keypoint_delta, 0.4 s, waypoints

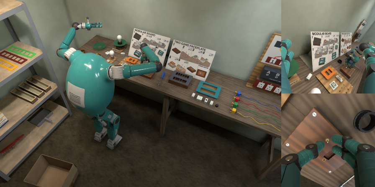R 48 1282 1561, 9 100 1, 93 -8 34, 12, tips 0 -15 145, 12 14 147, -12 14 147. L -394 978 1822, 98 7 16, 18 -35 -92, 126, tips 0 75 145, 12 -74 147, -12 -74 147. Base. Camera 2171, 0 73 68, 100 0 0

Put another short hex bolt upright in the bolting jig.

R355494486504498540496496536t500500500i500500500m500500500 L500500500 B500500500
